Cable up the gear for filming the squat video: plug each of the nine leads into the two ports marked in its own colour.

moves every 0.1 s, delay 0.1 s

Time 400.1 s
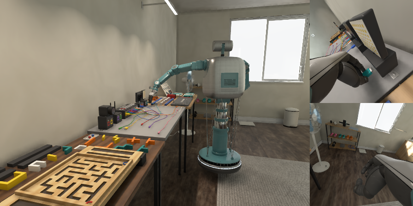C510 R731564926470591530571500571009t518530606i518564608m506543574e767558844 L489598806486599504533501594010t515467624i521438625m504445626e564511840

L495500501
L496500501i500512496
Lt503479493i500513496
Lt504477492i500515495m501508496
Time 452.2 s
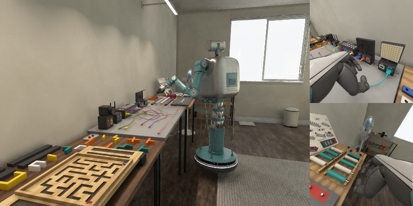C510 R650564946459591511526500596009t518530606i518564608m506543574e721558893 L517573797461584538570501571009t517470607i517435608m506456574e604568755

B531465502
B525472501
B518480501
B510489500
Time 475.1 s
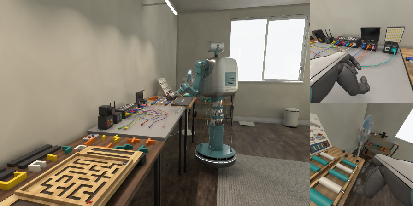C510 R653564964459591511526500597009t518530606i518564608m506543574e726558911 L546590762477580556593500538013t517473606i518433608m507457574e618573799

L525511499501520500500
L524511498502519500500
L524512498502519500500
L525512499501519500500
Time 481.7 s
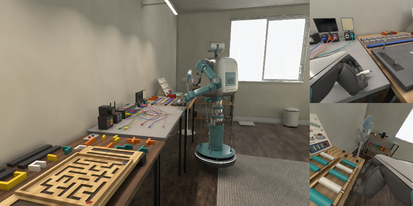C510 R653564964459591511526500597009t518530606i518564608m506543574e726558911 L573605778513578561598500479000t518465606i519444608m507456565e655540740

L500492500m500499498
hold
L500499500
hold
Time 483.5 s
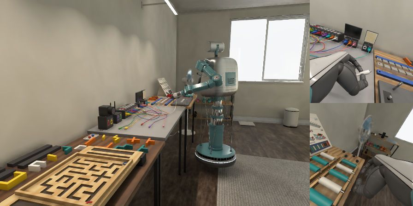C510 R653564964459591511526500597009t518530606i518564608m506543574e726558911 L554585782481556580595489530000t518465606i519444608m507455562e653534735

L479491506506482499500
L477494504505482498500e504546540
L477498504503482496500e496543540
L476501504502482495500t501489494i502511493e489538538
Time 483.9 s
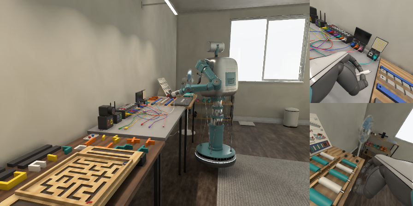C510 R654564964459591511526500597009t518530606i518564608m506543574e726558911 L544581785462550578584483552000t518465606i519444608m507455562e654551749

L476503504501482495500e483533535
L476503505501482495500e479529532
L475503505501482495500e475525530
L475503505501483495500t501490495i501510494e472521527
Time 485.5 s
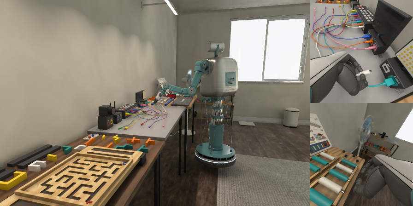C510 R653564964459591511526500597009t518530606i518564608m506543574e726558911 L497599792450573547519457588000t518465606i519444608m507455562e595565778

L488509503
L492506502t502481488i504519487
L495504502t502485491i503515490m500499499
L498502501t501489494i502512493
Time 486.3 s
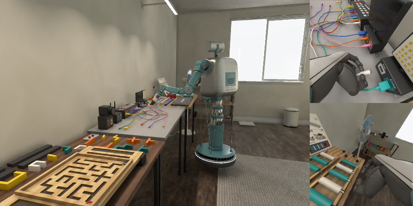C510 R653564964459591511526500597009t518530606i518564608m506543574e726558911 L492603794451574546518456588001t517465606i521444609m507454562e592564780

hold
hold
L498500500
L496501501500499500500
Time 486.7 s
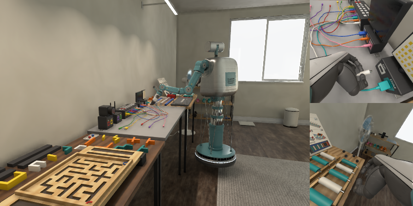C510 R653564964459591511526500597009t518530606i518564608m506543574e726558911 L492603794451574546518456588001t517465606i521444609m507454563e592564780

L493501503
L491500504500498500500
L490500504500498500500
L491501503500498500500
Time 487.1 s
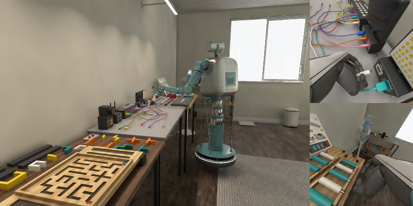C510 R653564964459591511526500597009t518530606i518564608m506543574e726558911 L489603795450574545516456589001t517465606i521444609m507454563e588563783

L492501503
L493500503500499500500
L494500502500499500500
L495499501500499500500t503490495
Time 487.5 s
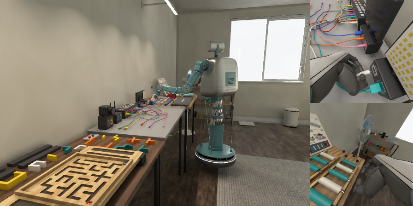C510 R653564964459591511526500597009t518530606i518564608m506543574e726558911 L486603796449574545514456589001t517465606i521444609m507454563e585561785

L496498501500498500500
L497498501499497500500
L497498501499497500500
Lt502489494i500511492
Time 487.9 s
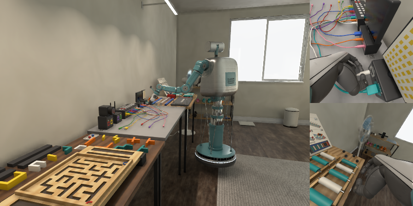C510 R654564964459591511526500597009t518530606i518564608m506543574e726558911 L484603797448574542511457589001t518465606i521444609m507454563e584560786

L498499500t503487493i501513491
Lt503484491i500515489
L499500501t503482490i501517488
Lt503484491i503515490
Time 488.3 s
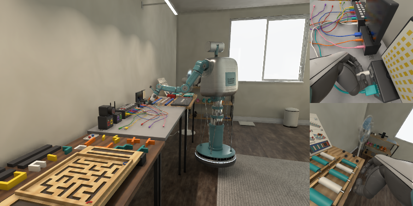C510 R654564964459591511526500597009t518530606i518564608m506543574e726558911 L483602797448574542511457590001t518465606i519444608m507454563e583560787

Lt503482490i503516489
Lt504480488i504518487
Lt504479486i505520485
hold
Lt504476484i505522483
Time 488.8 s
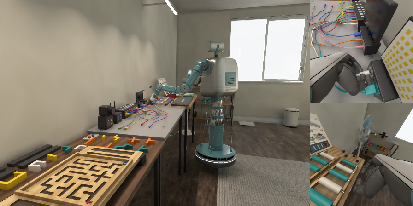C510 R654564964459591511526500597009t518530606i518564608m506543574e726558911 L483602797447574542511457590001t518465606i518444608m507454563e583560787

L499501499500498501500t505474481i506524480
L498500500500497502500
L496500500500497501500t505473480i506524479
L494499500500498501500
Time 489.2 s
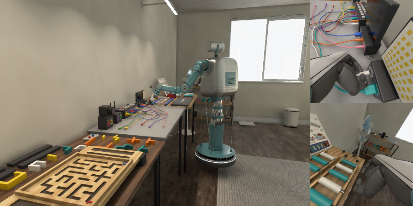C510 R654564964459591511526500597009t518530606i518564608m506543574e726558911 L483602797445573541509457590001t518465606i519444609m507454563e584560787

L493499500500498501500
L493499501501498501500
L492499501500498501500
L492498501500498501500
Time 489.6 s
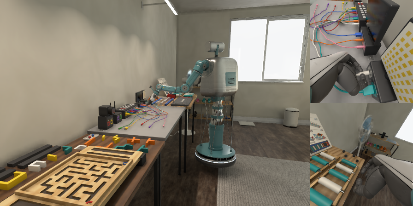C510 R654564964459591511526500597009t518530606i518564608m506543574e726558911 L482602797444573540507457590001t518465606i518444609m507454563e583560789

L492498500
L492498501
L492498501500499501500
hold
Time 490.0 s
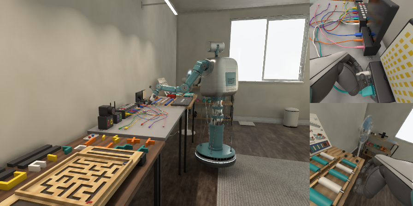C510 R654564964459591511526500597009t518530606i518564608m506543574e726558911 L481602797443573538506457590000t517464606i518443609m507454563e582560789

Lt505474481
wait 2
L496499501t502486492i503515490
L498499500t501500500i500501500
L499499500t500501500i500499500
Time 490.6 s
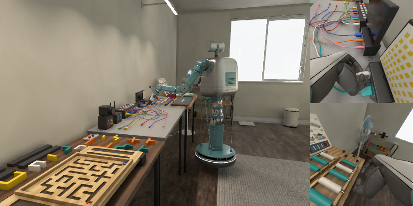C510 R653564964459591511526500597009t518530606i518564608m506543574e726558911 L481602797442572538506457590001t516465606i519443609m507454563e583560789

Lt500502500i499498500
L500499501t500502500i499498500
L501497500t500503500i499497500
L504493499t500506501i499492499m500501504
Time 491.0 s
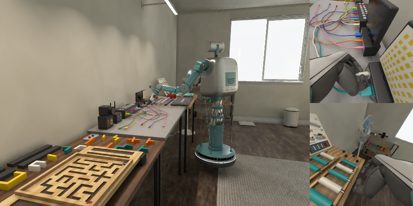C510 R653564964459591511526500597009t518530606i518564608m506543574e726558911 L482601797442572538506457590005t516468606i518439610m507455563e583560789

L507489499t501503500i499494498m500501506e504502493
L512486500500501500500i500497499m500500506
L516482503499503500500t501500500m500500506
L521482510498507499500i500501500m500501505
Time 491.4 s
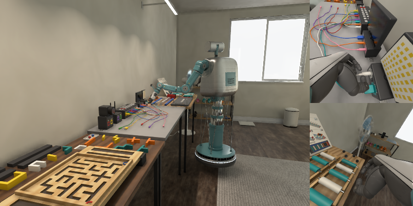C510 R653564964459591511526500597009t518530606i518564608m506543574e726558911 L487594798443573539509458590010t517470606i518435608m507456571e586562786

L525483519497511499500m500501504
L526485529496515499500
L526487536495517499500e511505495
L526488538495519499500
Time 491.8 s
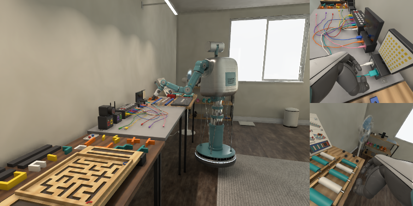C510 R654564964459591511526500597009t518530606i518564608m506543574e726558911 L498589809452575545525463589009t517471606i517435608m507456573e592565784

L526488539495520499500m500500501
L526488540495519499500
L526488541495519500500
L526488541495519501500e499500500
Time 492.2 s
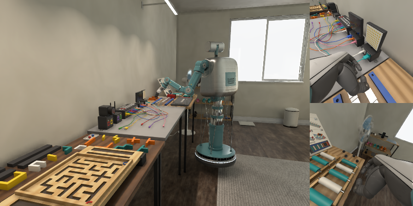C510 R653564964459591511526500597009t518530606i518564608m506543574e726558911 L511583828468580551552470580009t517471606i517435608m507456574e594566784

L526488540495519501500
L525488539495520501500
L525488540495520501500
L526488540495519502500
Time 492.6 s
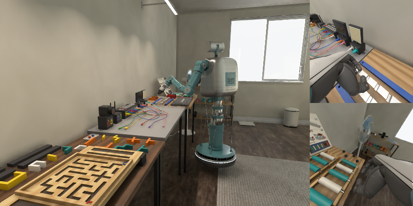C510 R653564964459591511526500597009t518530606i518564608m506543574e726558911 L521579843479583551571477566009t517471606i517435608m507456574e593566786

L526488540495519502500
L526488540496519503500e491497511
L525488540496519503500e490496512
L525488540496519503500e491496516
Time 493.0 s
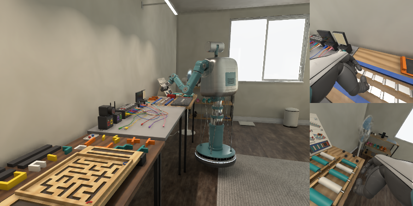C510 R653564964459591511526500597009t518530606i518564608m506543574e725558911 L533574860489586549588485546009t517471606i517435608m507456574e590565791

L526488540496519503500e493496519
L526488540497518504500e493496520
L526488540497518504500
L526488540497519504500
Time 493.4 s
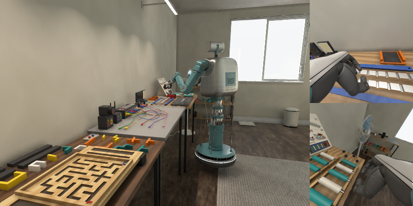C510 R654564964459591511526500597009t518530606i518564608m506543574e726558911 L544569877497589546597492521009t517471606i517435608m507456574e587563800

L525488540497519504500
L523489536498517504500
L520491530499514504500
L514493522500510503500
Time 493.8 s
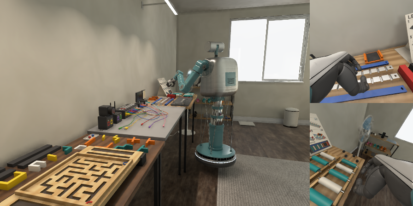C510 R653564964459591511526500597009t518530606i518564608m506543574e726558911 L554564892503590543600499497009t517471606i517435608m507456574e585561810

L508496514500506501500
L504498506500503500500
hold
hold
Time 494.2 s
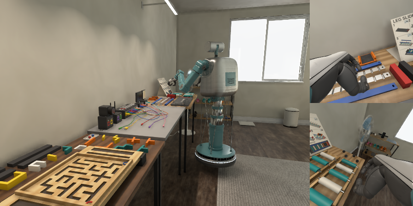C510 R653564964459591511526500597009t518530606i518564608m506543574e726558911 L557563896504591542600500491009t517471606i517435608m507456574e585560812

hold
B500501500
B498504503
B495511508
L499500499 B492519515
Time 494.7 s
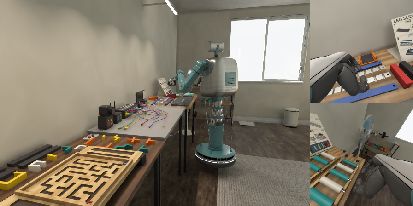C510 R651564962459591510525500597009t518530606i518564608m506543574e723558910 L555563893504591542600500492009t517471606i517435608m507456574e584560809

L498500499500500500500 B489527521
L499500499 B486534526
L500500499 B483540530
B480545535
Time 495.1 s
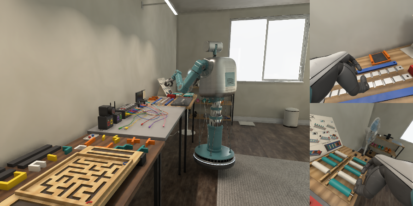C510 R632564945458591507517500599009t518530606i518564608m506543574e708558899 L541563869500591542600500500009t517471606i517435608m507456574e577560788

B477550539
B476554542
B474557545
B473560547
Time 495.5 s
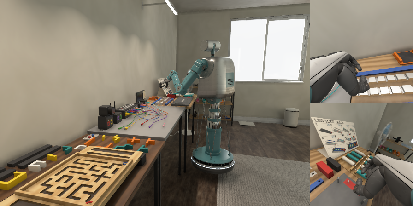C510 R603564915458591502504500600009t518530606i518564608m506543574e684558879 L523563828495591542599500513009t517471606i517435608m507456574e569560752

B472562548
B472562549
B472561549
B473560547
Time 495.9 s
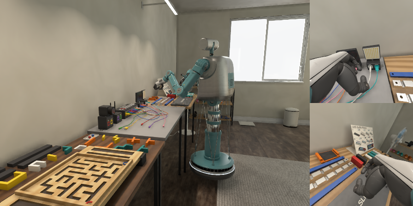C510 R574564875458591495489500599009t518530606i518564608m506543574e660558852 L508563776488591541596500527009t517471606i517435608m507456574e566560708

B474558545
B475555543
B477551540
B480546536
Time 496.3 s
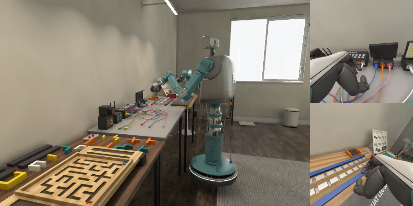C510 R554564836459591490476500597009t518530606i518564608m506543574e643558825 L503563729483590539592500540009t517471606i517435608m507456574e569560670

B482540531
B485534526
B488528522
B492521516
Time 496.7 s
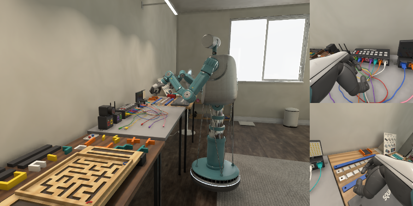C510 R545564810460591486468500595009t518530606i518564608m506543574e634558807 L502563699480590538588500548009t517471606i517435608m507456574e573560646

B495513510
B498505504
B501504504
B503510508
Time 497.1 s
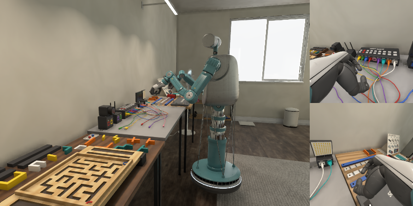C510 R542564803460591485465500594009t518530606i518564608m506543574e631558802 L502563692479591537587500550009t517471606i517435608m507456574e574560640

B504520514
B506529521
B507536527
B508543532
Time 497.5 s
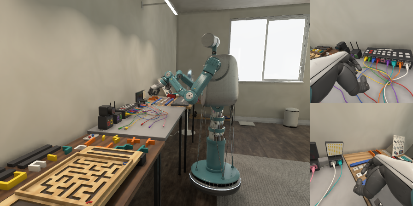C510 R530564787461591483460500592009t518530606i518564608m506543574e619558791 L497563673477591535583500555009t517471606i517435608m507456574e572560626

B509549536
B510555540
B511559544
B512562547
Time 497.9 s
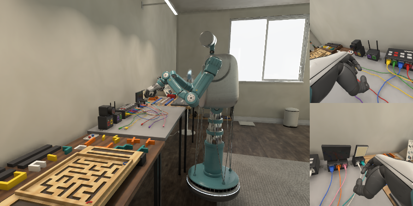C510 R506564744464591478447500585009t518530606i518564608m506543574e597558765 L489563627472591532575500566009t517471606i517435608m507456574e570560595

B512565548
B512567549
B512567550
B512566549
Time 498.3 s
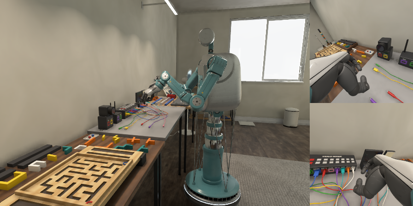C510 R489564701468591473436500577009t518530606i518564608m506543574e573558729 L488563583468591528565500576009t517471606i517435608m507456574e573560558

B511564548
B511561546
B511557543
B510553539
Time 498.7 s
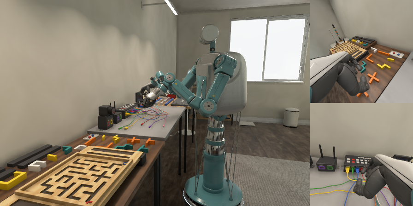C510 R476564648472591468425500566009t518530606i518564608m506543574e557558694 L494563531464591522552500585009t517471606i517435608m507456574e581560524

B509547535
B508540530
B506533525
B505525519
